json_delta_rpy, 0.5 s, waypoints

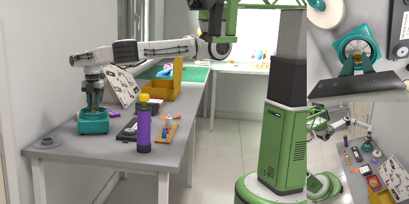R 787 -307 123, 0 0 -100, -87 49 0, 26. Base. Camera 989 1174 537, -31 -92 -26, -95 32 1

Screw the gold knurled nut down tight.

{"arm": {"position": {"x": 0.3, "y": -0.1, "z": -0.3}, "rotation": {"roll": 0.0, "pitch": 0.0, "yaw": -62.6}, "grip": 0.00}}
